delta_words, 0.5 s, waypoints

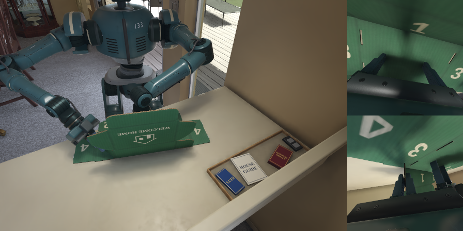R -244 598 489, 70 65 -30, 42 -3 91, 7. L -101 632 569, 0 100 -1, -98 0 -22, 99. Base. Camera 646, 2 66 75, 100 -3 0

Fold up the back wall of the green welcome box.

R left 1 down 5 near 2 tipaway 2 cw 1 tipleft 2 close 2 L down 21 away 1 tipaway 1 open 1
